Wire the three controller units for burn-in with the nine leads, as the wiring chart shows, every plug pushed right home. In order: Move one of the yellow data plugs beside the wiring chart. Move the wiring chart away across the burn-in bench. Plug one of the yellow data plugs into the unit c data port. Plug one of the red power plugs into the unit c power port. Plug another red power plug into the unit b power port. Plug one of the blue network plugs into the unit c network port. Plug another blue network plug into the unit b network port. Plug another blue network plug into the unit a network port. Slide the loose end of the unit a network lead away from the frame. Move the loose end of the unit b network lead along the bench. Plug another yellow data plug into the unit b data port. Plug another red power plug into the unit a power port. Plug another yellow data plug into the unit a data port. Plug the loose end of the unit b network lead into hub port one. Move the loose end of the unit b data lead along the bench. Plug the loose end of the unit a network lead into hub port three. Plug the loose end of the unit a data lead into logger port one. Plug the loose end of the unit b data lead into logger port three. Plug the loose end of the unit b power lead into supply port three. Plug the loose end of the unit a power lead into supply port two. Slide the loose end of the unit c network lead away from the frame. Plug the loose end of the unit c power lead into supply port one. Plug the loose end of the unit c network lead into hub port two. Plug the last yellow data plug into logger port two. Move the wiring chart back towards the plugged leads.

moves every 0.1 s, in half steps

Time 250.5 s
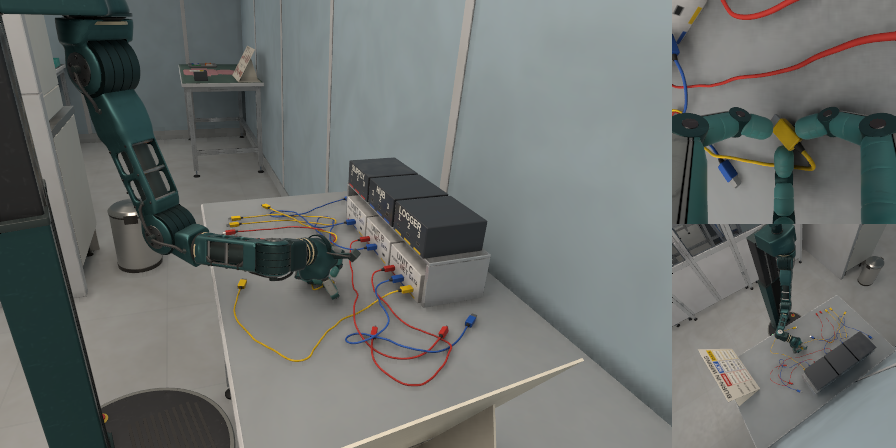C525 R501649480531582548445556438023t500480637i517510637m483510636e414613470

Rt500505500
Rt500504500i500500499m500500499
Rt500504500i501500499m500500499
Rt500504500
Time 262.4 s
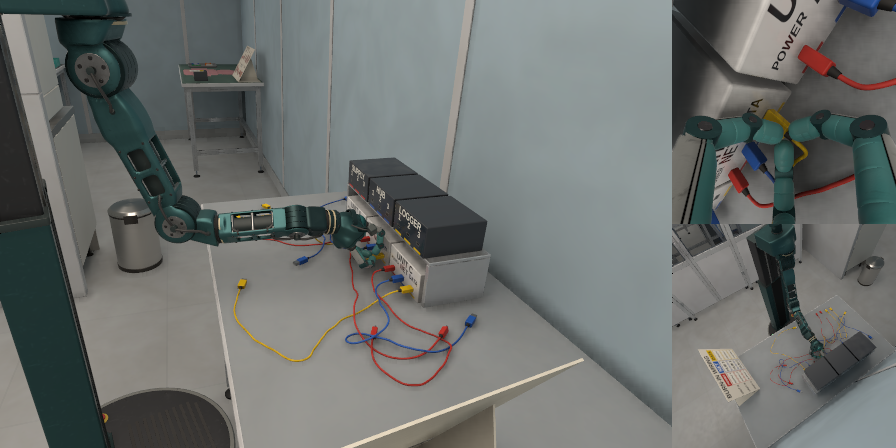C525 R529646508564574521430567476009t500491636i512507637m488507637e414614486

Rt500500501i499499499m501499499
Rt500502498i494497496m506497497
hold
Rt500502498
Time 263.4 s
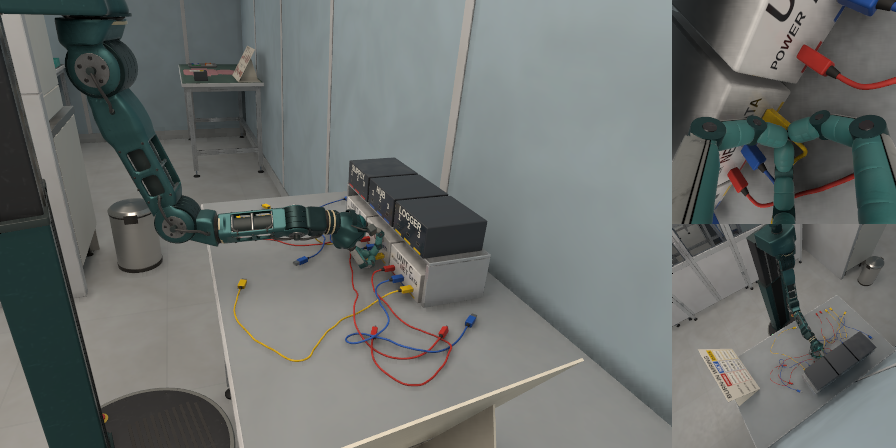C525 R529646508564574521430567476005t500494634i512507636m489507636e414614486

R511494506i494497496m505497496
R516492508m506497496
R522494509t500501499i493496496m507496496
R525496508t500500501i494497498m505497498
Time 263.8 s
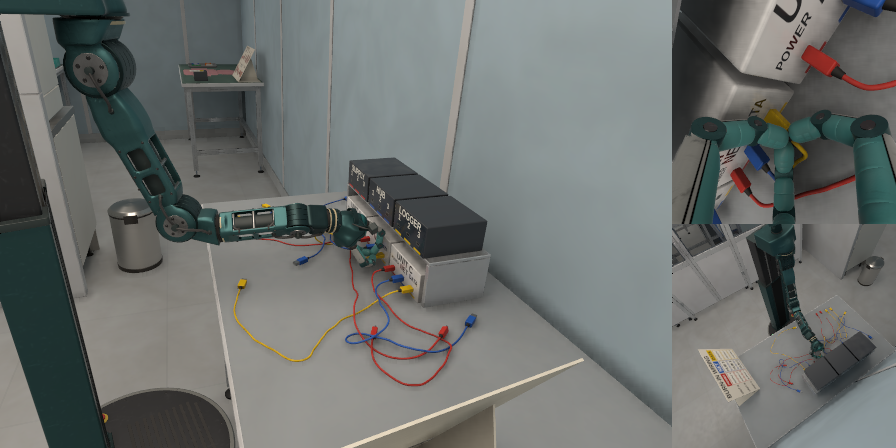C525 R529646508563575521429567476006t500495633i512507636m488507636e415613486

R528496508t500499501
R531496509
R531498509i493496497
hold
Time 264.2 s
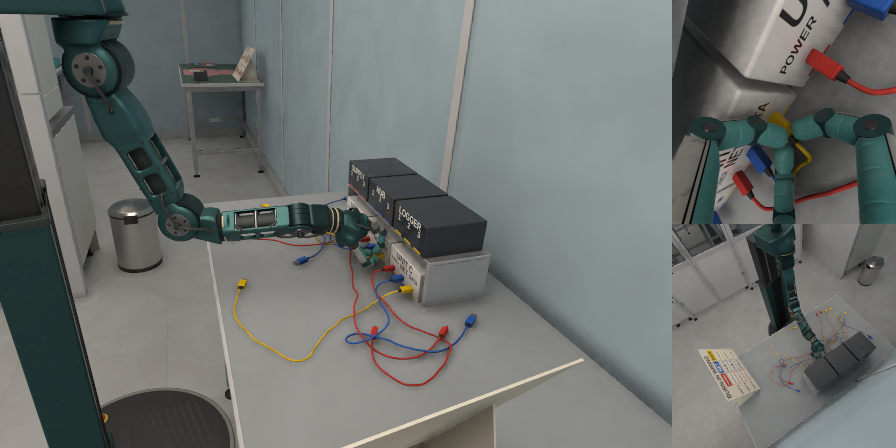C525 R530646509563575521429566476010t500495634i515509638m484509637e417613486

hold
R518498505t500495501i494497496m506496496
R505500503t500485505i500500497m501500497
R498500499t500480505i504502498m497502498
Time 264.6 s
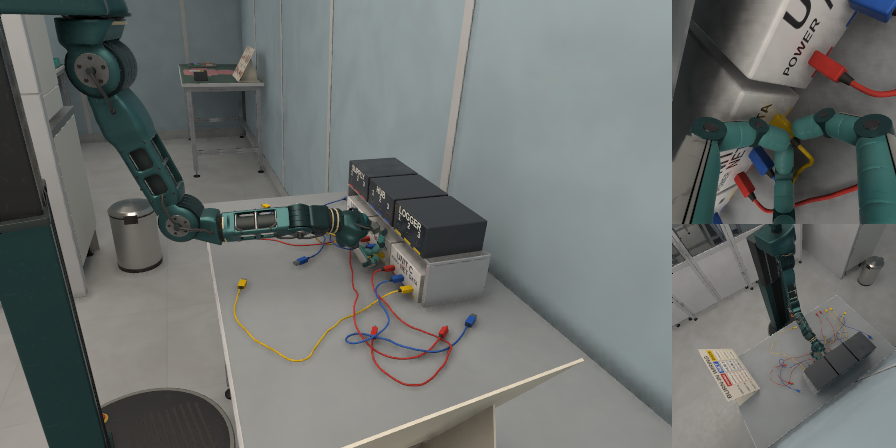C525 R530646509564574521430568476011t500494632i516509638m484509638e416613486

R492498498t500480505i504503498m496502498
R489494494t500482505
R486492493t500485504
R481488493t500488503
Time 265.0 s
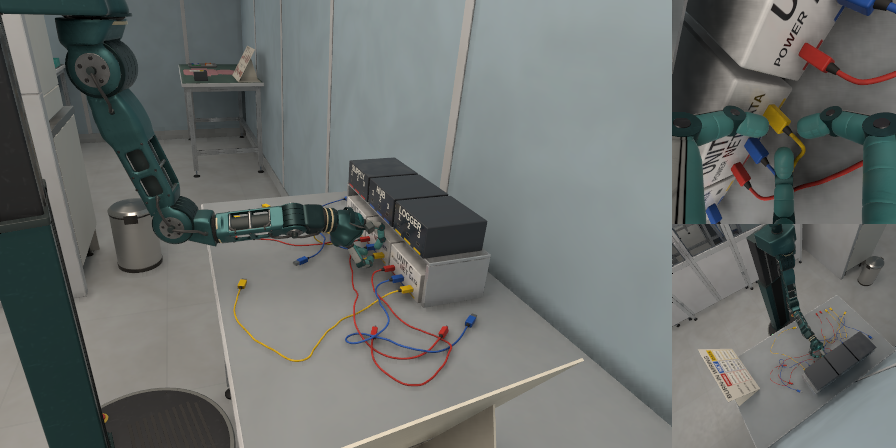C525 R527645508564574521430568476030t500474637i519511636m481511636e412614486

R480484492
R483488493t500502500
Rt500507499
hold
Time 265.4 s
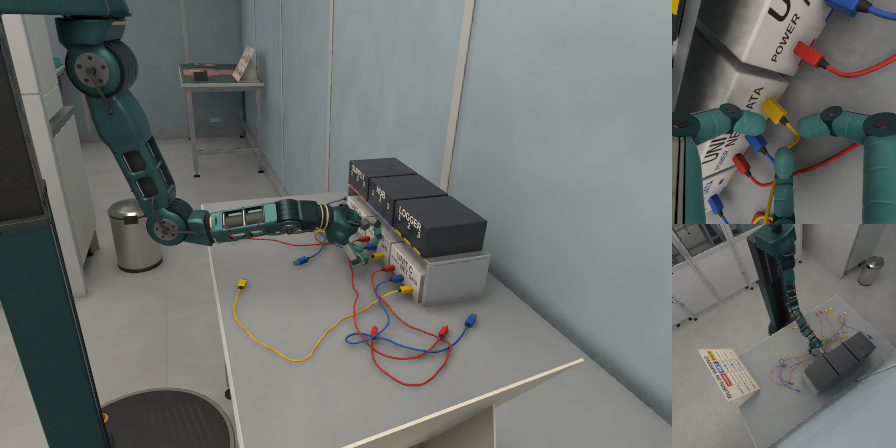C525 R524642506564574521430567476030t500475637i519511636m481511636e409615485

Rt500505499
R498496499i498499500m502499500
R480478494t500501499m502499499
R463462488t500504498i494496497m506496497
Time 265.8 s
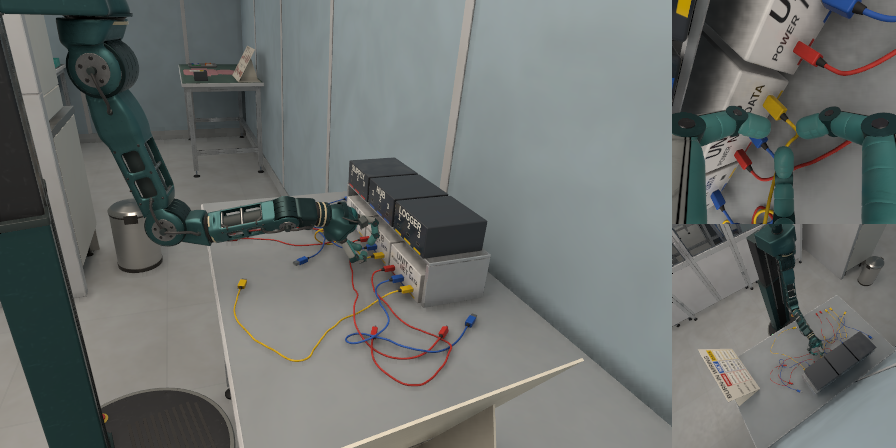C525 R522640506564574521430567476026t500478636i518510636m482510636e408615485

R469470491t500501500i499500500m501500500
Rt500504498i495497497m505497497
Rt500500501i501501502m499501502
Rt500502499i497498499m503498499
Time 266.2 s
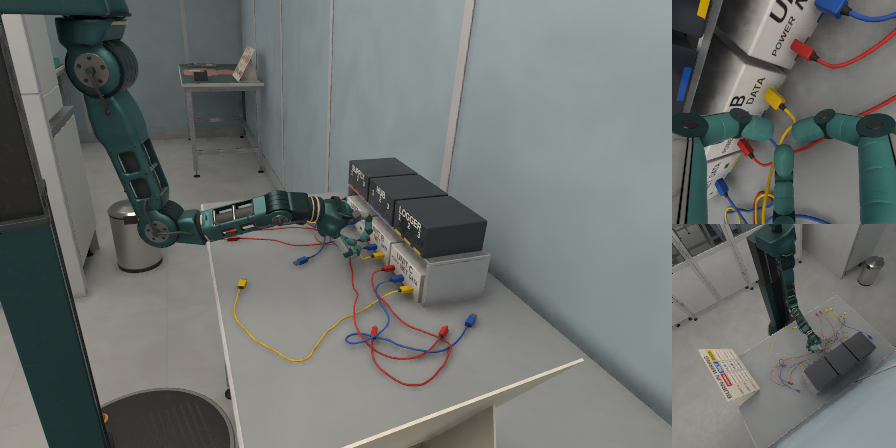C525 R519637505564574521430567476019t500481635i515509635m485509635e405616485

Rt500500502i502501502m498501502
Rt500500501
R498496499
R500488500e500488500
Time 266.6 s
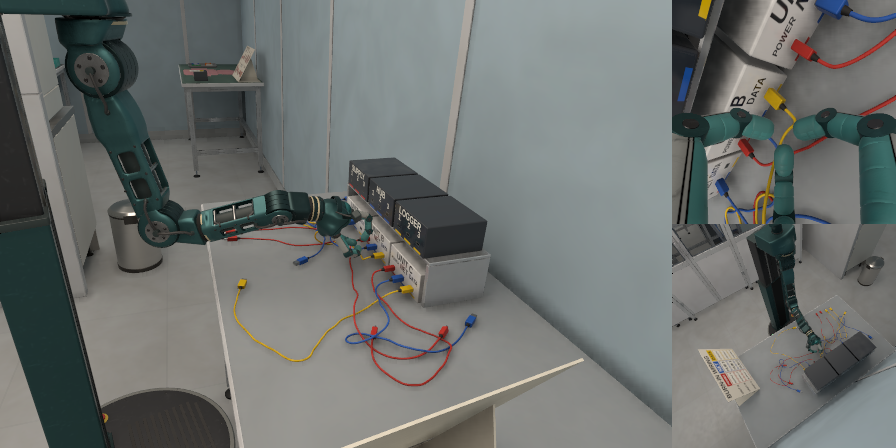C525 R519637505564574521430567476021t500481636i516509636m484509636e405616485

R500476500e500474500
R500462500e500462500
R500454500e500458500
R500444500e502456501
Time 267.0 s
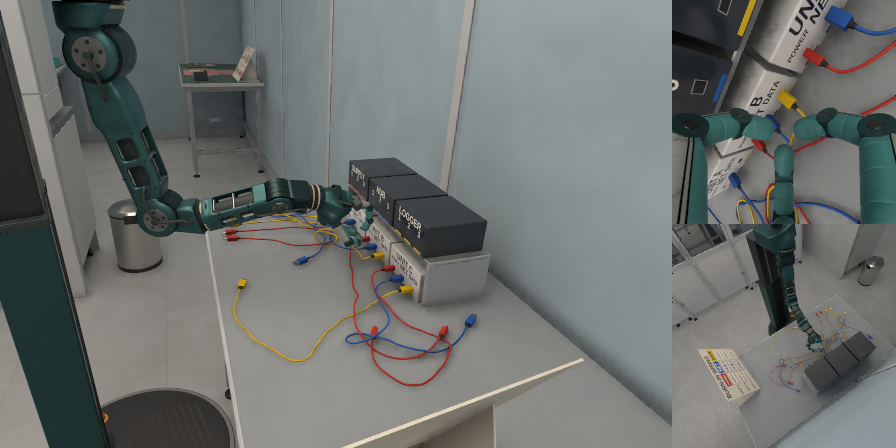C525 R519628505564574521430567476021t500481636i516509636m484509636e405609484

R500448500e502456501
R500454500e500456500
R500460500e500456500
R500458500e500456500
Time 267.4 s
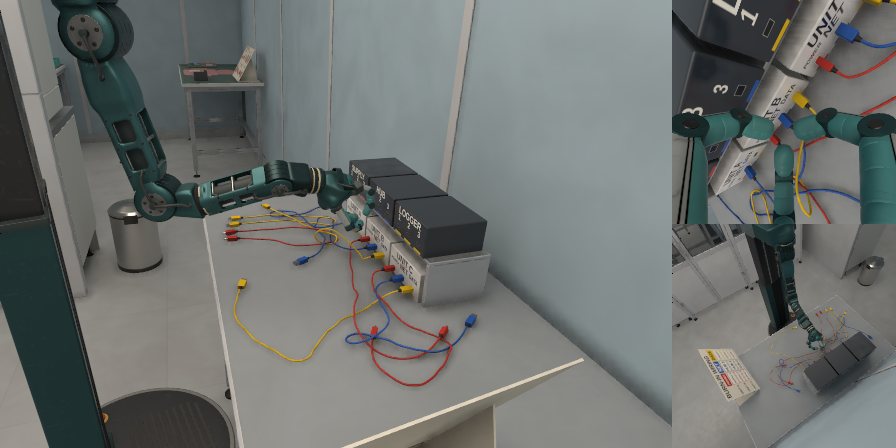C525 R519618505564574521430567476021t500481636i516509636m484509636e405600485

R500456500e500456500
R500456500e500456500
R500454500e500456500
R500456500e500456500
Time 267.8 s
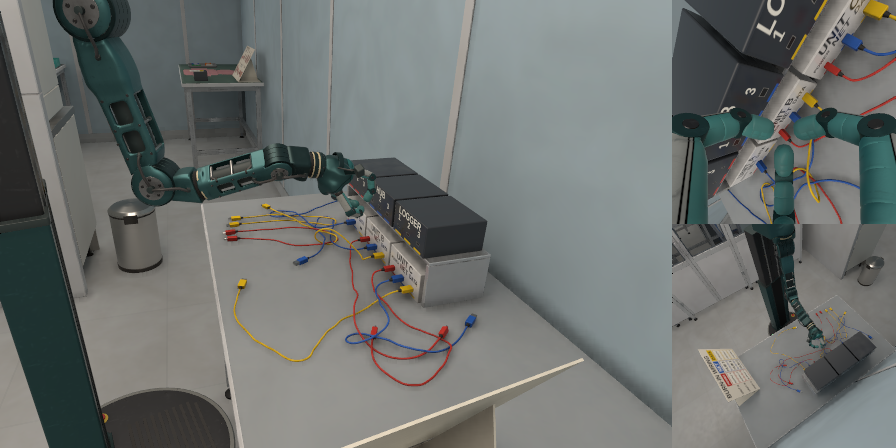C525 R519609505564574521430567476021t500481636i516509636m484509636e405591485

R500456500e500456500
R500456500e500456500
R500456500e500456500
R500458500e500456500
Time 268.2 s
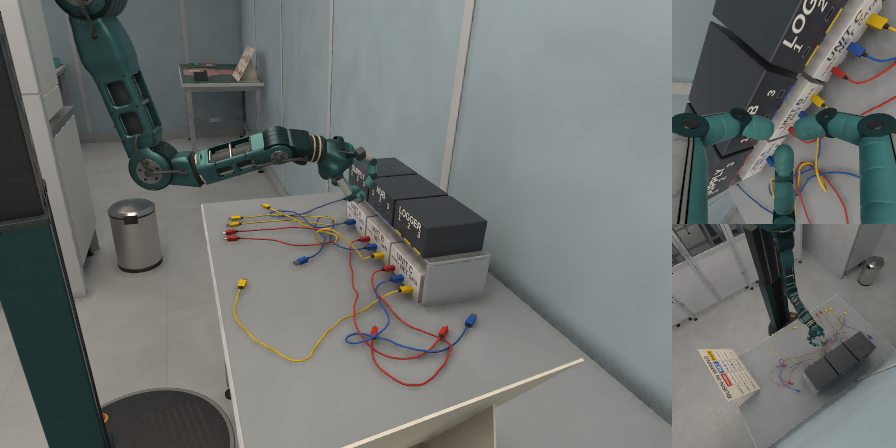C525 R519600505564574521430567476021t500481636i516509636m484509636e405582485

R500466500e497456501
R500480500e497466501
R500492500
hold
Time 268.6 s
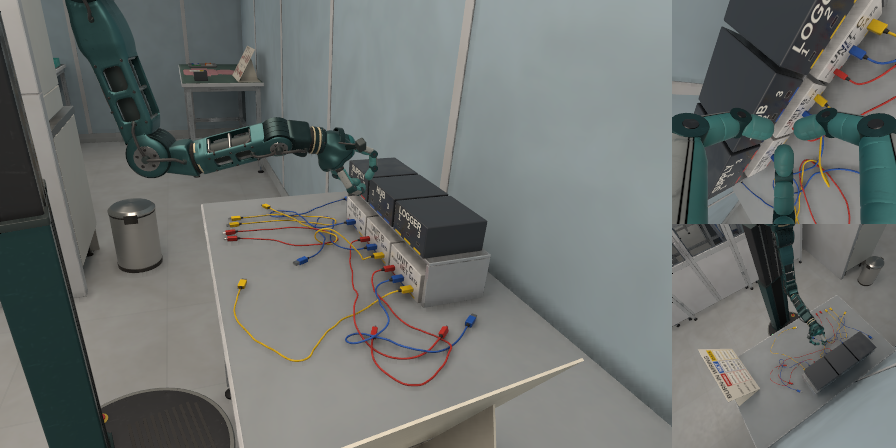C525 R519596505564574521430567476021t500481636i516509636m484509636e405575484

hold
hold
hold
B505500500
B518500500
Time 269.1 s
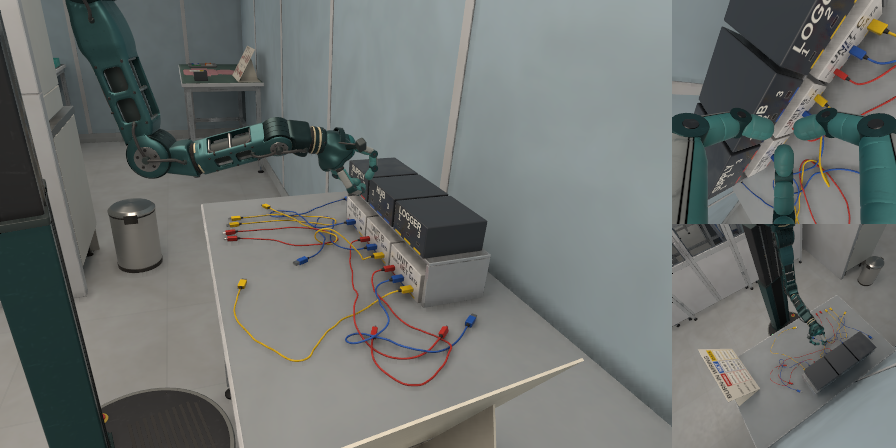C525 R520596505564574521430567476021t500481636i516509636m484509636e405575485

B534500500
B545500499
B546500499
B538500499
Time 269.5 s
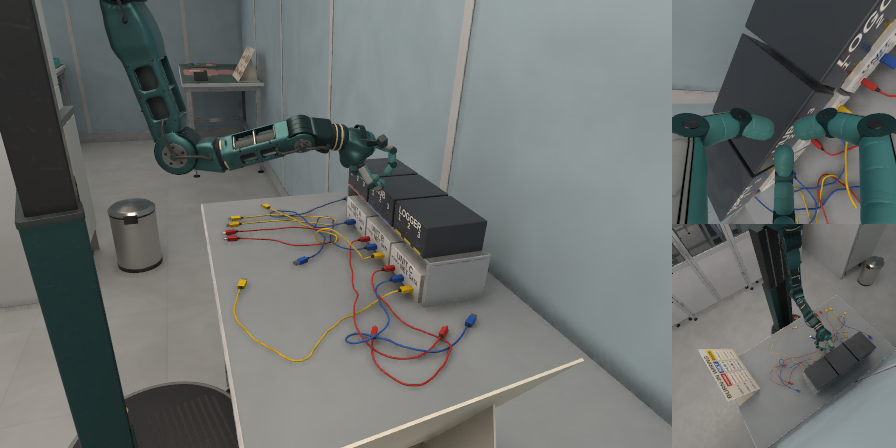C525 R534596514564574521430567476021t500481636i516509636m484509636e419575493

B522500500
hold
hold
hold
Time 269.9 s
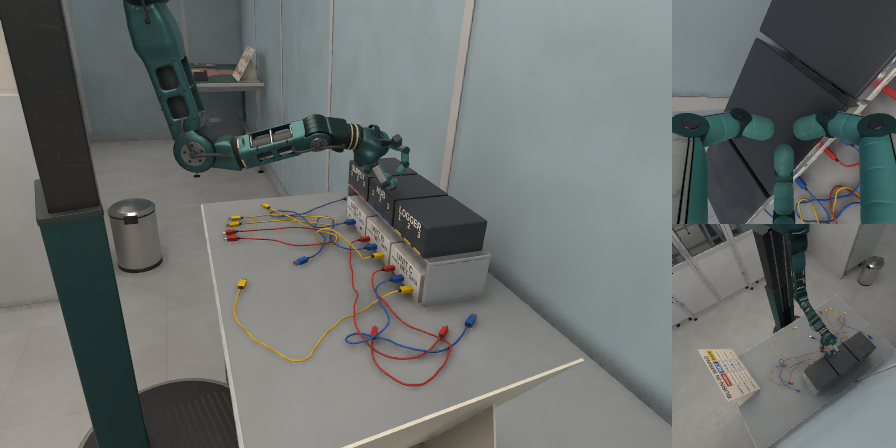C525 R538596516564574521430567476021t500481636i516509636m484509636e424575496

hold
hold
hold
hold
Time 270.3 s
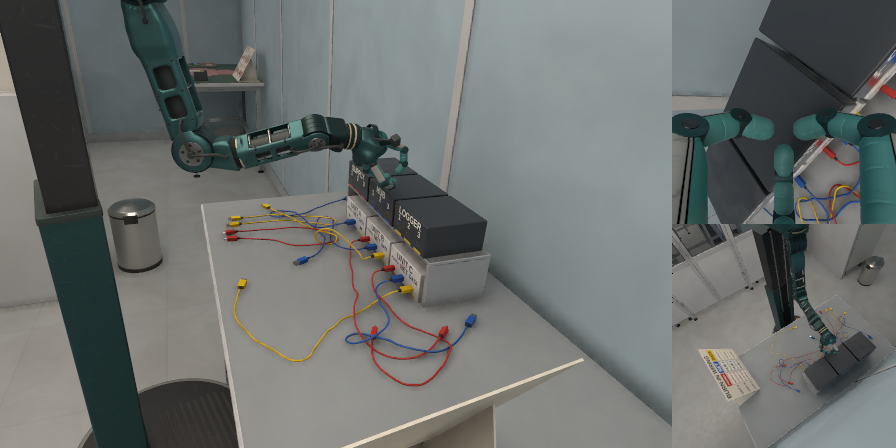C525 R539597517564574521430567476021t500481636i516509636m484509636e424575496

hold
hold
hold
R479492541488478496500
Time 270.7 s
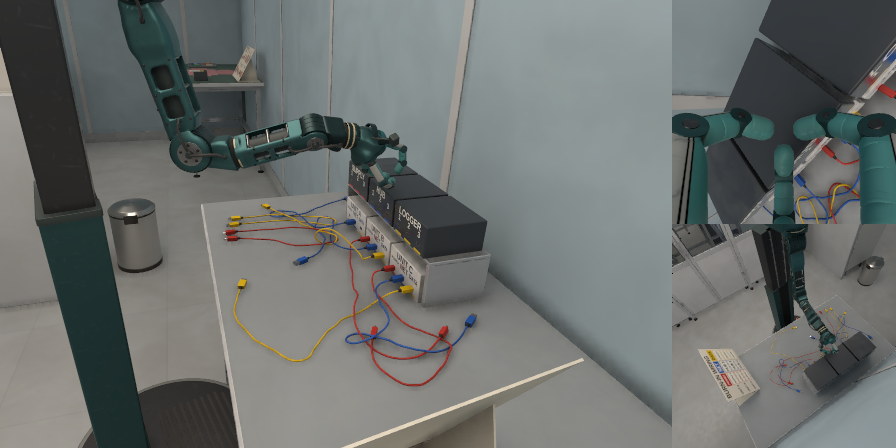C525 R538596516564574521430567476021t500481636i516509636m484509636e424575496

R454482580475456492500
R441472593469448486500
R439470588469448482500
R439468583471448478500
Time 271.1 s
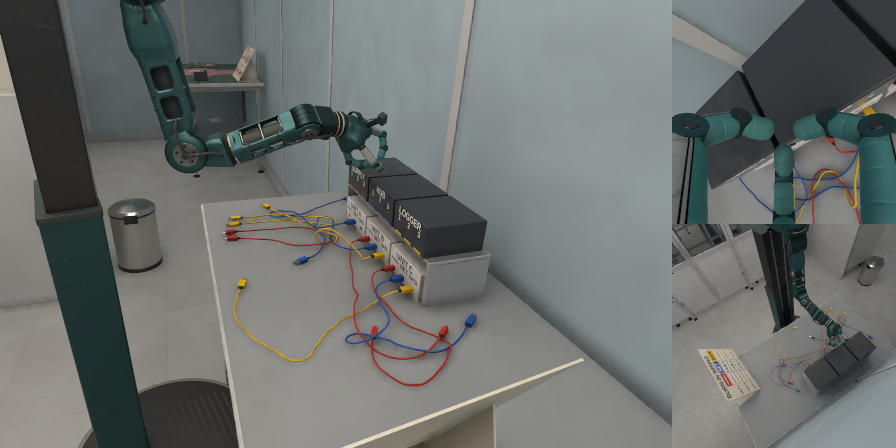C525 R527591533563573527449564443021t500481636i516509636m484509636e419576497

R441470580472448476500
R445468575475448474500
R445470571476448472500
R442468569476450467500
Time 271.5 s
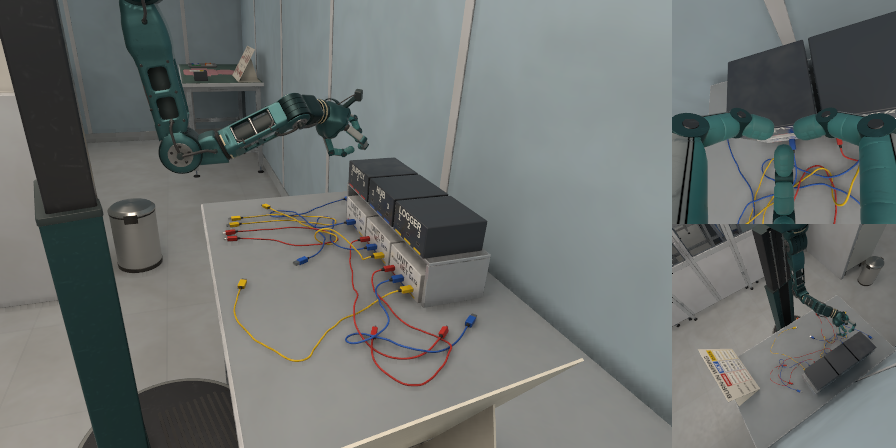C525 R516585549564567537486557419021t500481636i516509636m484509636e415577497

R439466565478452464500
R438466563481452463500
R440466559483452462500
R441468557485454459500
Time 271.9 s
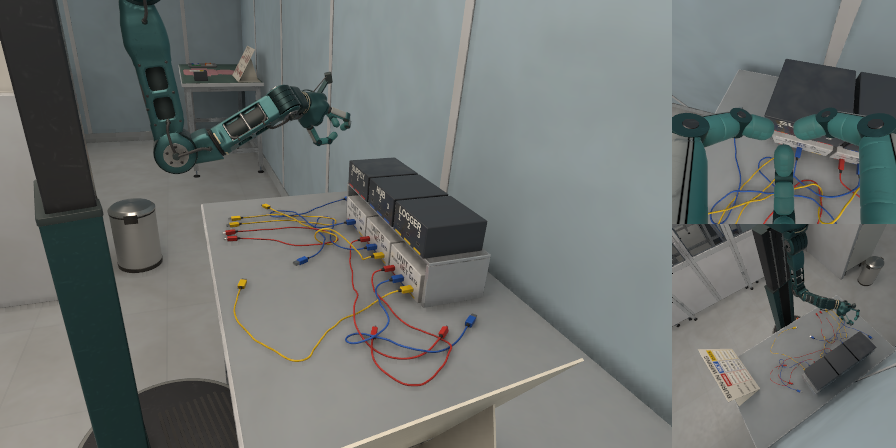C525 R503577562567556550529542414021t500481636i516509636m484509636e412577497

R442470556485456459500
R438472554488456458500
R436470550489456456500
R433472547492456455500
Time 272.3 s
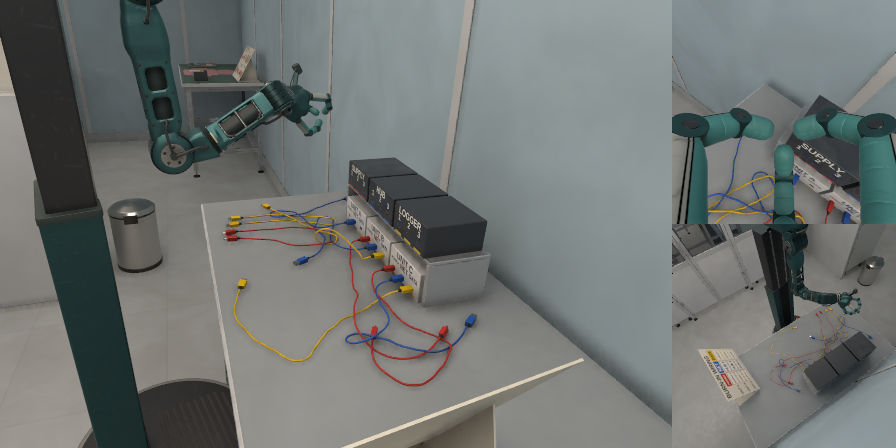C525 R490571574564540566564519426021t500481636i516509636m484509636e410577497

R434476545492458455500
R433480542494458454500
R432482539494458454500
R430486536496458455500
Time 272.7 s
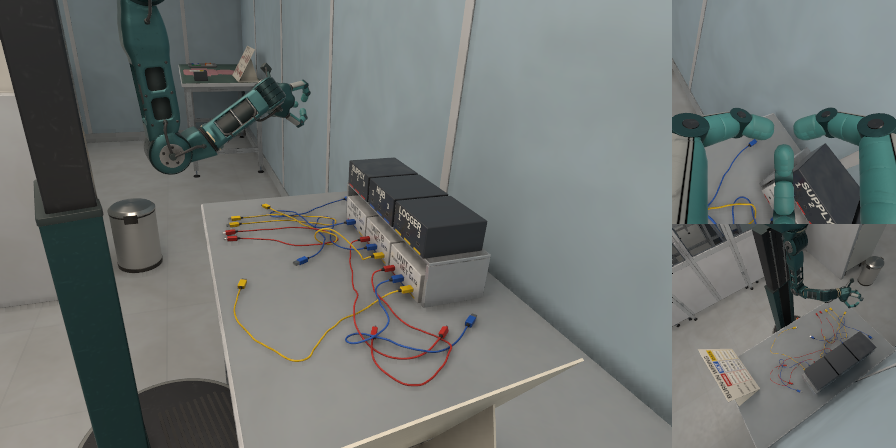C525 R475565583552524582585491449021t500481636i516509636m484509636e408577496

R429490533497458453500
R428496530497456453500
R429502529497456453500
R431508525499456454500
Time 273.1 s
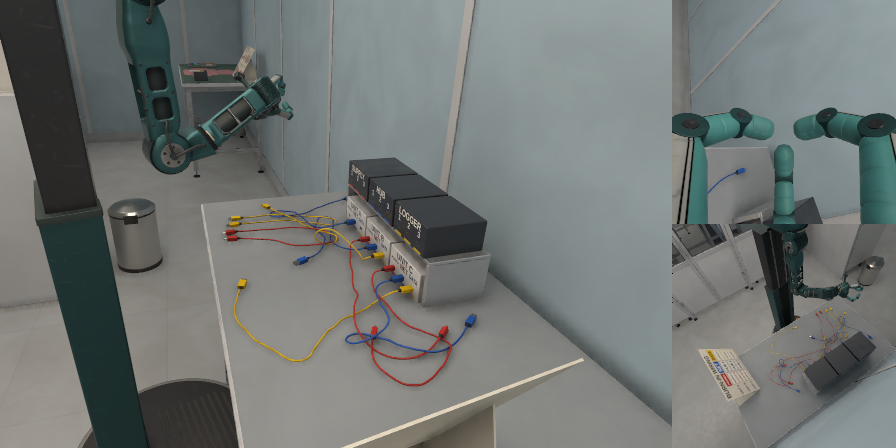C525 R460564590531512594588460476021t500481636i516509636m484509636e408577497

R430516522499456454500
R433524517499456454500
R435532513498456456500
R436542510495456457500
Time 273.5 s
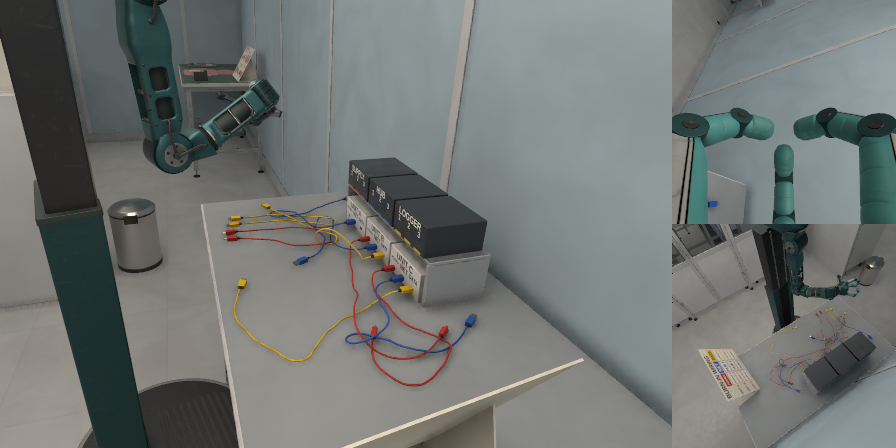C525 R444569594503506600574433502021t500481636i516509636m484509636e409577497

R438552506493456456500
R444562500492454458500
R450570497490452459500
R455580490486452461500
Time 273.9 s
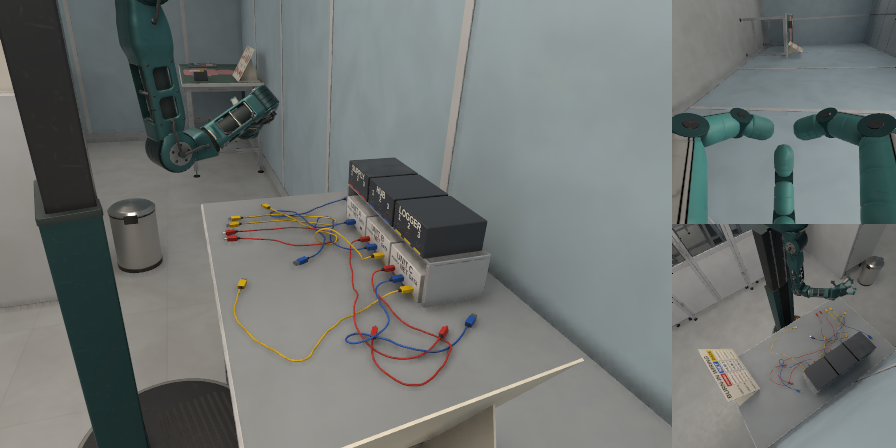C525 R432582594473515595545415526021t500481636i516509636m484509636e410577499

R461590484483452462500
R470596475480452465500
R478600468476452467500
R485602459474452468500
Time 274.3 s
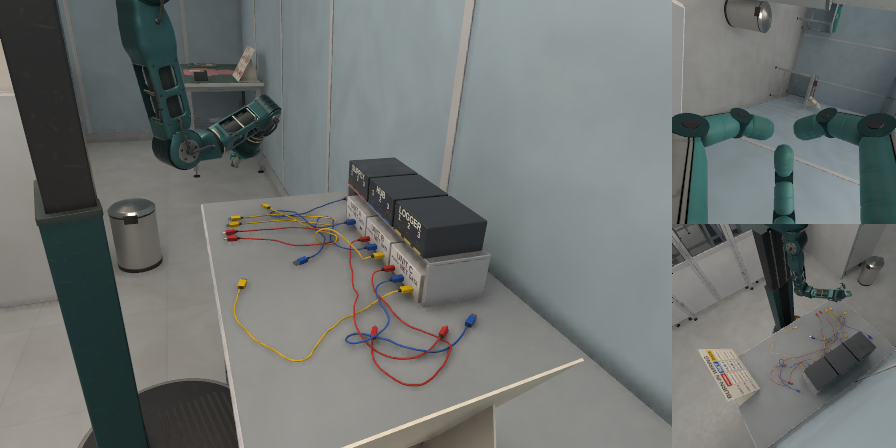C525 R424602589449536578510412547021t500481636i516509636m484509636e413576503

R492602451470452471500
R499598441465454473500
R508592437464454474500
R514584429461456475500
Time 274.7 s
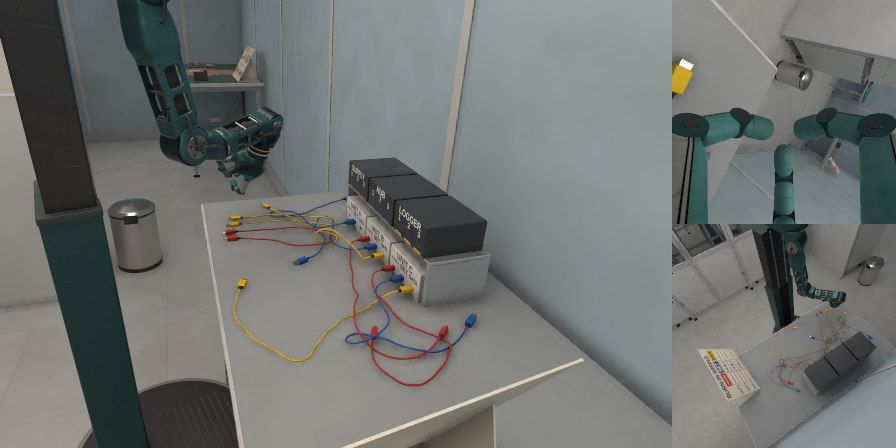C525 R423624576437562547475427563021t500481636i516509636m484509636e415576508

R522576423459456479500
R527564417456458480500
R532554415456458482500
R538542414455460483500
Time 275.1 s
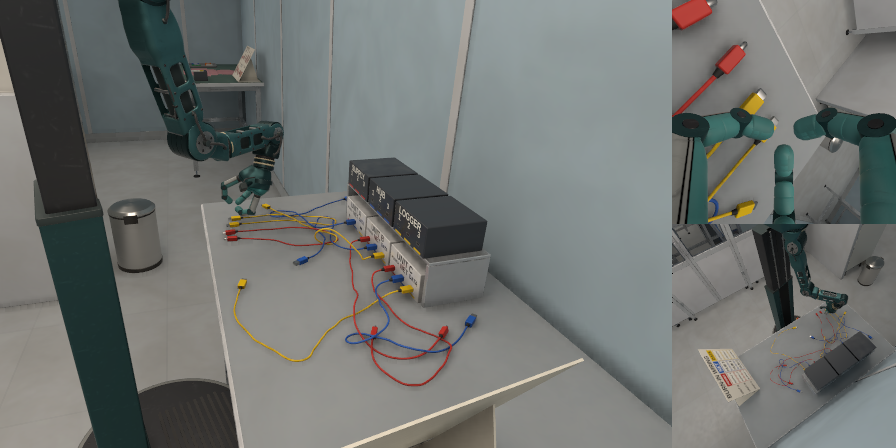C525 R429638558438579506445452569021t500481636i516509636m484509636e418574513

R539530421455462486500
R526516450472476490500
R510506480489490494500
hold
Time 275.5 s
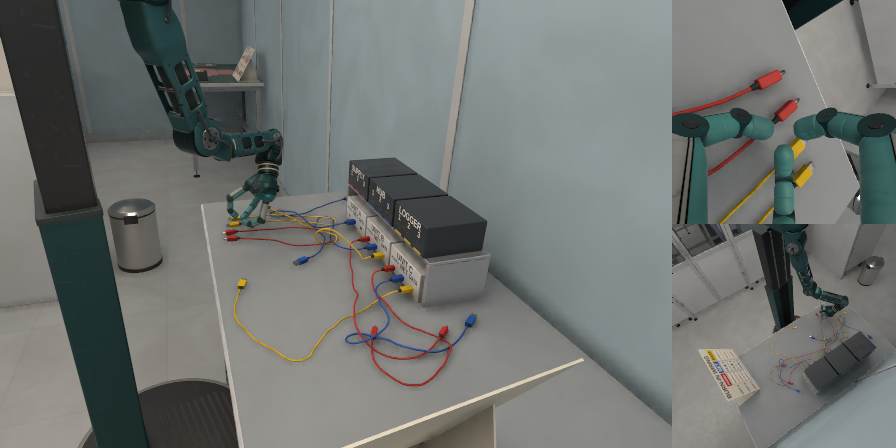C525 R435642546445581478430470565021t500481636i516509636m484509636e420573516

hold
hold
hold
R499500502
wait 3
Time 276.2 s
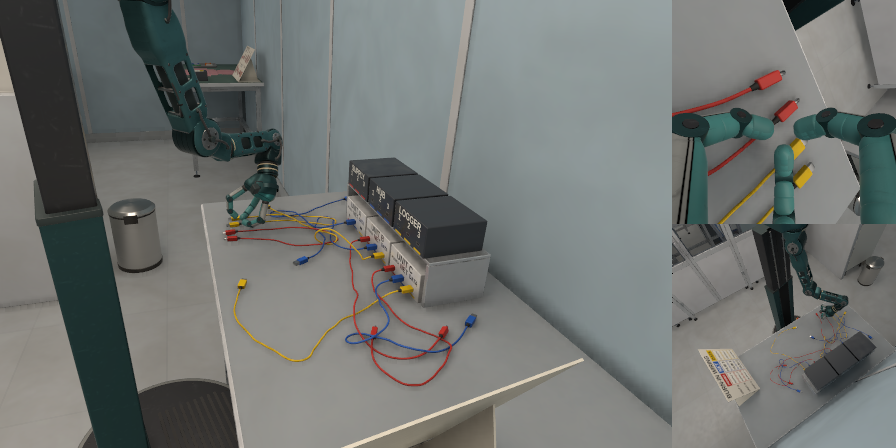C525 R435642546446581478430471565021t500481636i516509636m484509636e419573516

R490518497
R479532493499498502500
R473534491
R477524493
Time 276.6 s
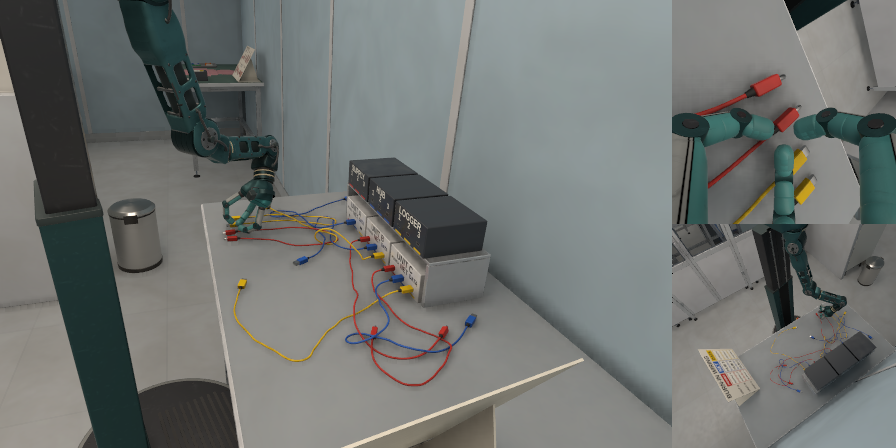C525 R431647545445580477430470565021t500481636i516509636m484509636e418574516

R481518493
R485514494
hold
hold
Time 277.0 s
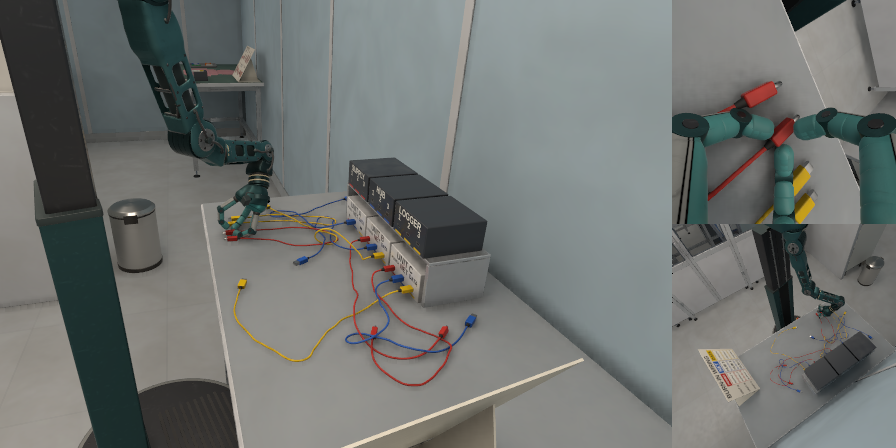C525 R428650544445581478430470565021t500481636i516509636m484509636e417574515

R498502499
R498502499498500499500m499501501
hold
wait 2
Rt500503500i498499500m501499501
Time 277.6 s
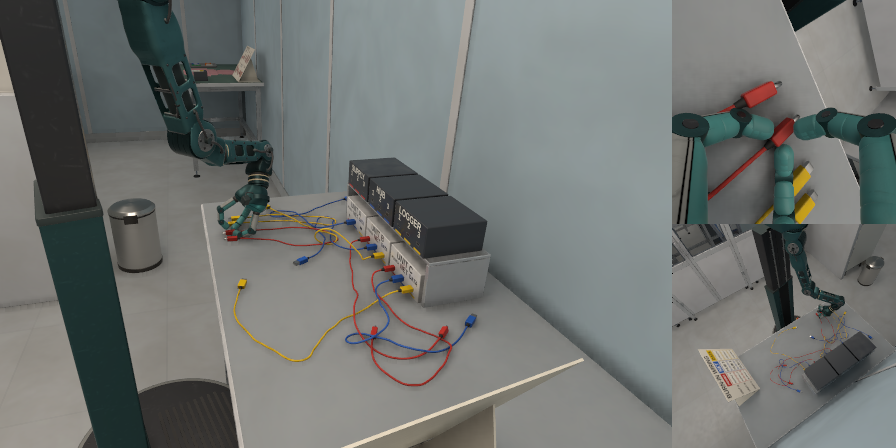C525 R428650544446581478430471565021t500481636i516509636m484509636e417574515

Rt500505500i496498500m503498501
hold
Rt500504500i496498500m504498500
Rt500502500i496498500m505497500
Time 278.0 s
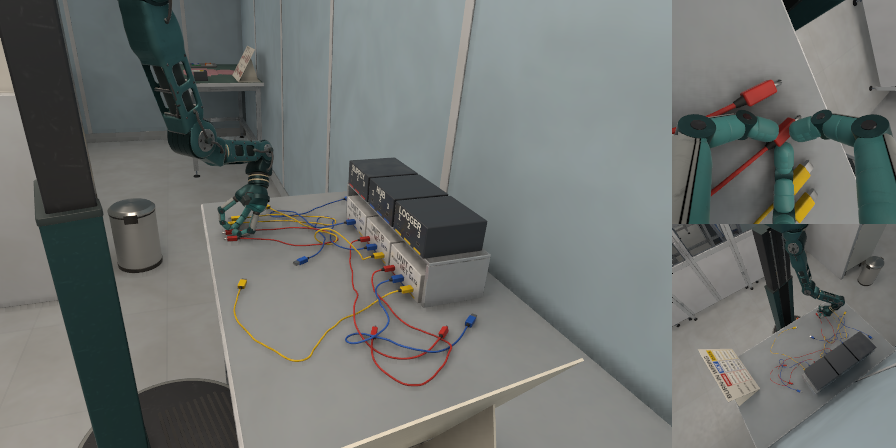C525 R428650544446581478430471565013t500486637i512507636m486508637e417574515

Rt500499500i496498500m500500499
Ri496497500m500500499
Ri496497500
Ri496497500
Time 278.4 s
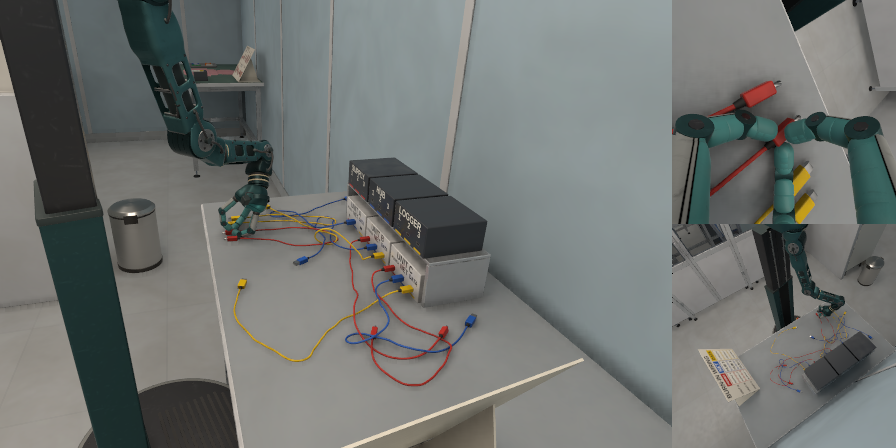C525 R428650544446581478430471565011t500484637i508505637m486508636e417574515

Rt500503498i498499498m502499498
Rt500504498i496498497m505497498
hold
Rm505497497
Rt500504498
Rt500505497m506496496
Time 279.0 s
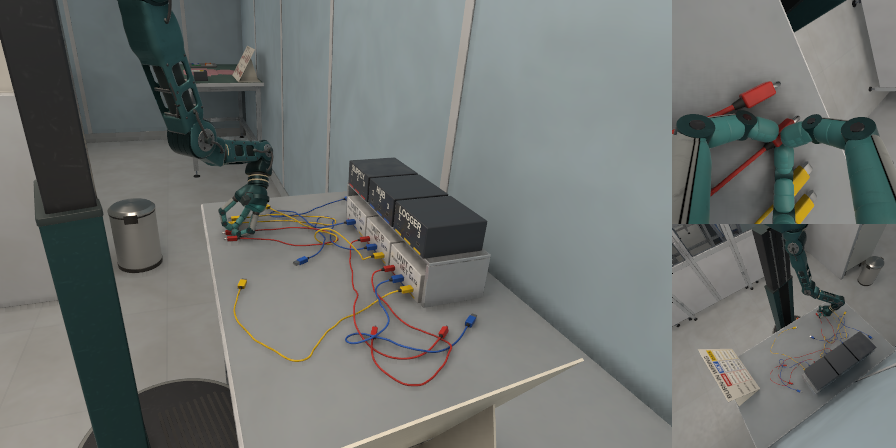C525 R428650544446581477430471565008t500485636i505503634m486508636e417574515

R503498499i498499499m507496495
R508476502500502500500
R522454509503506499500t500506496i497499499m508495494
R559452526506518497500t500507495m509494493
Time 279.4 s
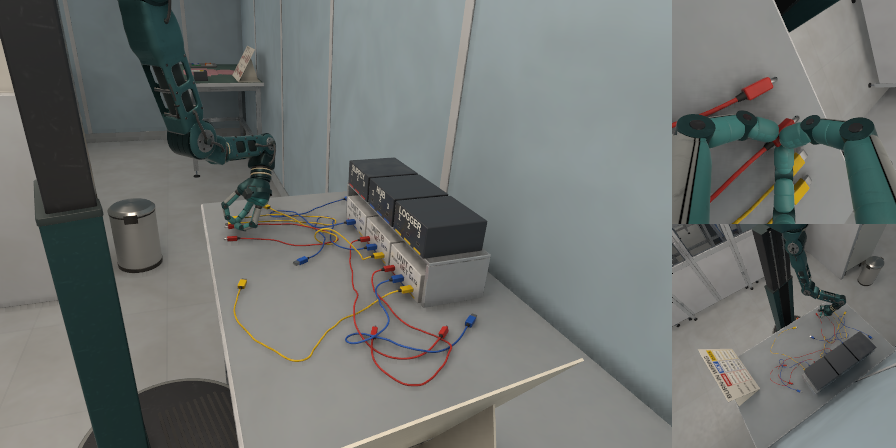C525 R431644545446582480432470567007t500485637i504502634m486508636e417574514

R593462541510532494500i497499499m510494493
R608470551513544493500t500508495m510493492
R604474551515552492500t500508494i497498499m511493491
R586476542514556494500t500509493m512492490
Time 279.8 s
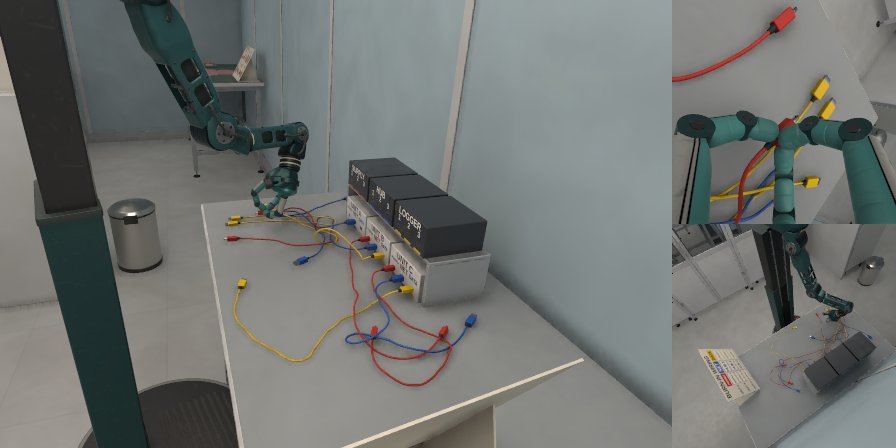C525 R453638557447585506455466583006t500485637i503502633m486508636e429570520

R567478532513558496500t500510493i497498499m512492490
R546484524513558500500m513491489
R533488519512558502500t500508494i500500501m511492491
R522490514512560504500t500508493m511492490
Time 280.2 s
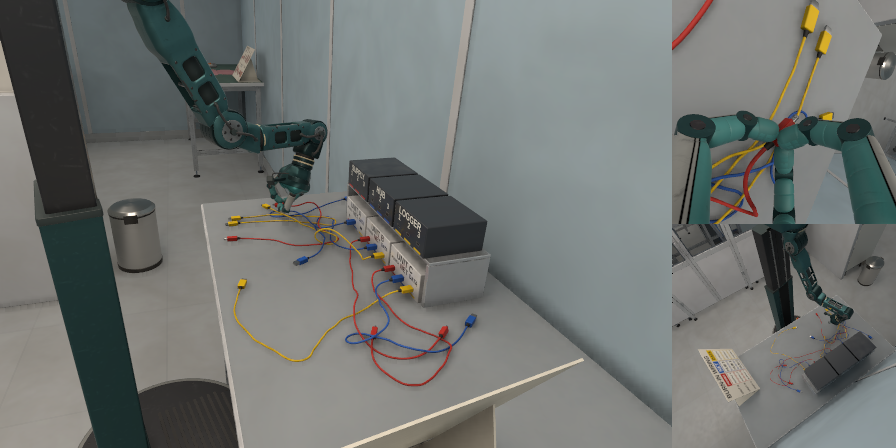C525 R462634562456583535493458590005t500486637i503502633m486508636e435568519

R516494508511560506500m511492490
R511496506510560507500i501501502m510492490
R509498505510558507500m510491490
R507500504509558509500m510491490
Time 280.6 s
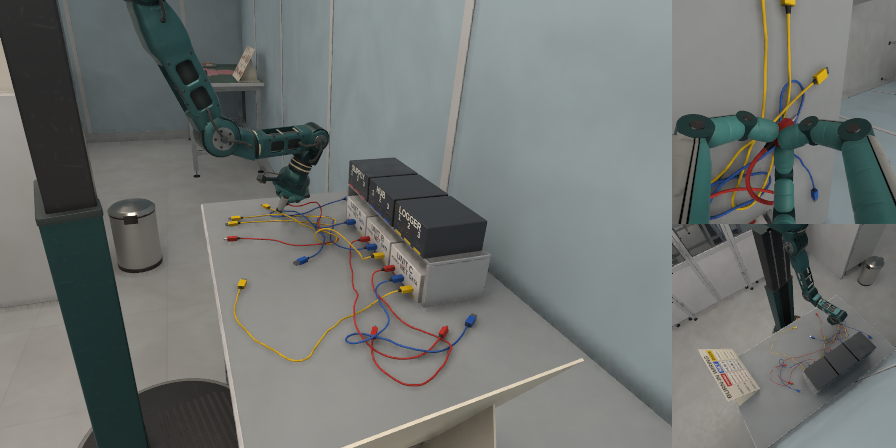C525 R465634564472578556532453582006t500485636i503502633m487508636e432571512

R506502501509560509500t500509493m510491490
R509504500508560511500i501501502m510491490
R509504500506558510500m510491490
R512506499505558512500m510491490
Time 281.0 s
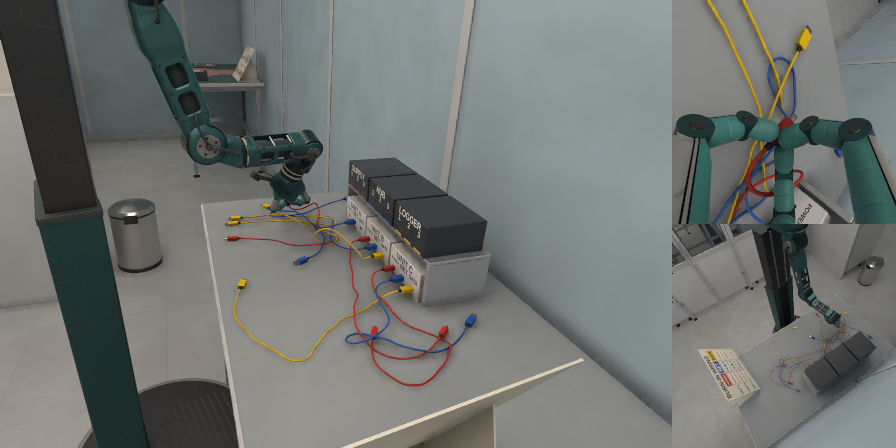C525 R467634565494574567566453558006t500485636i503502634m487508636e426574506

R514506498505560512500m511490490
R518508500505560512500m511490490
R522510500503560511500m511490490
R529510501503560513500m511490489
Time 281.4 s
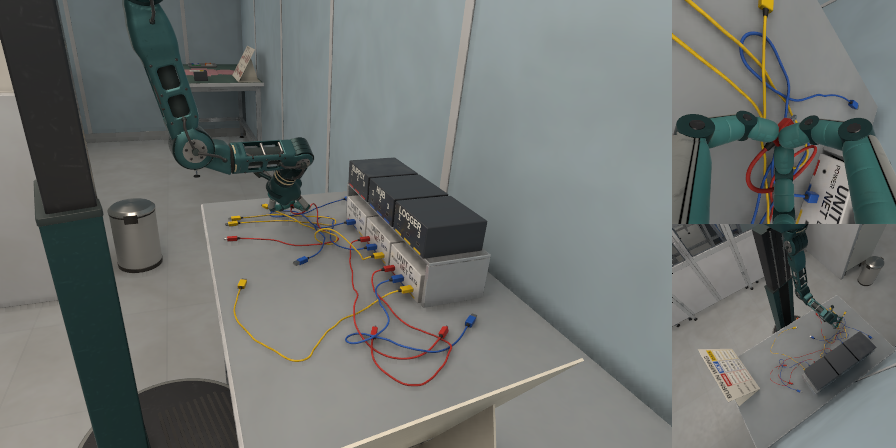C525 R472636565517572567588458522006t500485636i504502634m487508636e420576502

R530510502501558512500t500509495i494496495m511494493
R535510502499558511500
R538512504499560511500
R546512506499560511500
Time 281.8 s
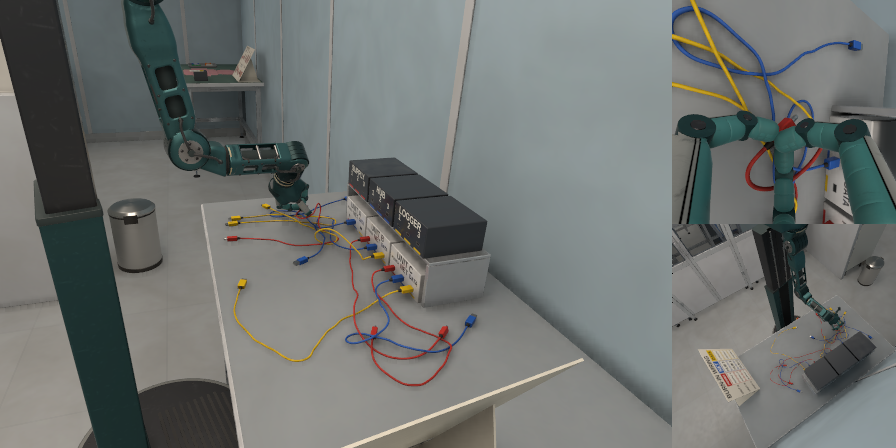C525 R480638565537575555593466483003t500486637i500500631m487508637e418576501

R551512506497560510500t500510493i496498497m513493491
R557512507496560507500t500510494i497498499m512493492
R562516507495560509500t500511493i496498498m513492491
R569516511494558508500t500512492i496497497m515491489
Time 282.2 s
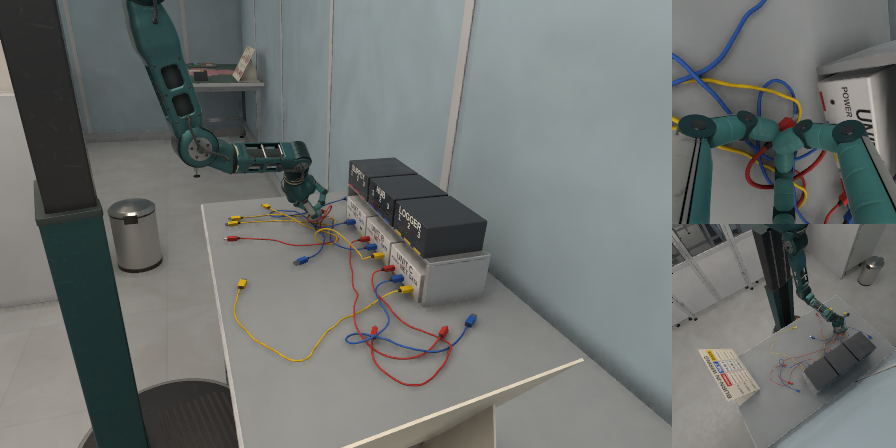C525 R493642566551579533579471446004t500486638i498499630m487508637e421575504

R571518512493552505500t500514490i494497495m517490487
R562520514496532503500
R550520512499512502500i496498497
R529512506500502500500
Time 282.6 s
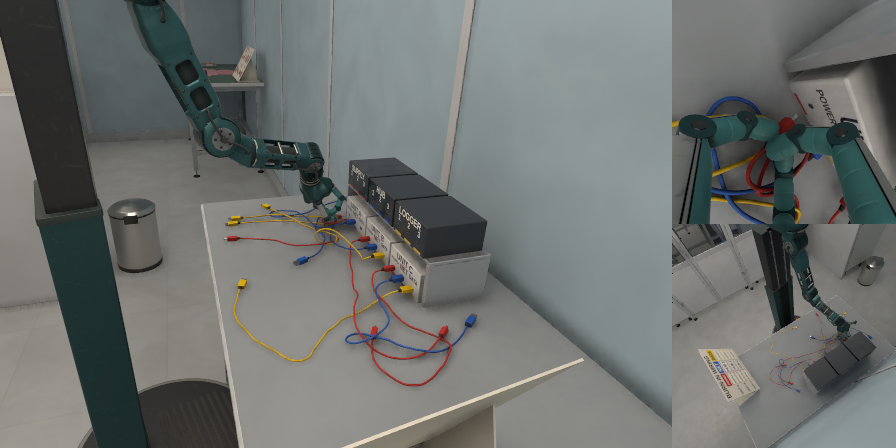C525 R505646569555581520568471432008t500486638i493496626m487508638e432571512

hold
Rt500513491i501501502m516491488
Rt500510494i505503505m512493492
Rt500509495i506504506m510494493
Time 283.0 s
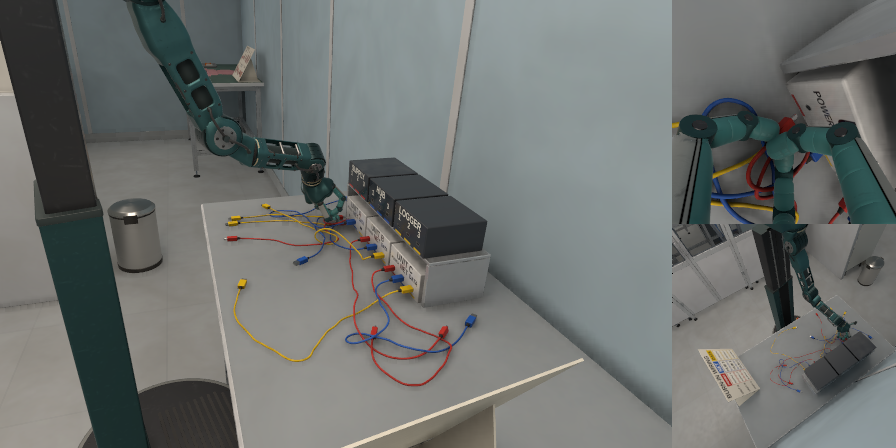C525 R506646569555581520568470432007t500486638i495497628m487508638e433571512

hold
R505500503501502498500
R513500505504506493500i502501503
R515498506504506488500
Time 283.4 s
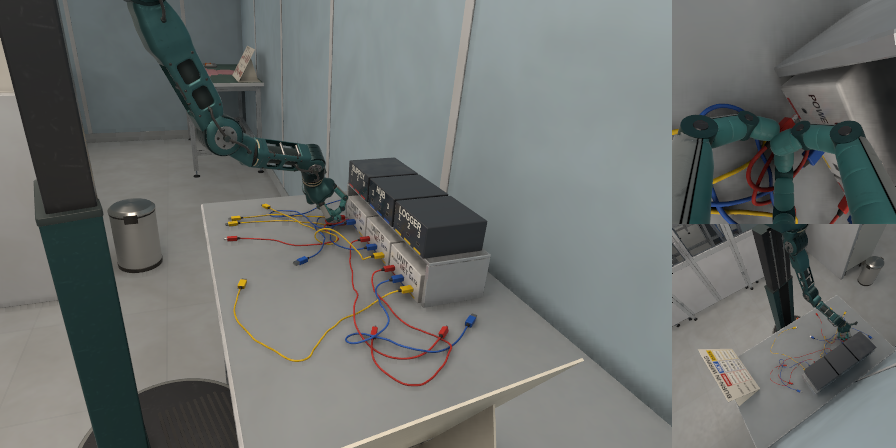C525 R508646569558579520565469430005t500486639i497498630m487508638e434571513

R513498505502504492500
R512498504
R512500504
R510500503i501501501m511493492
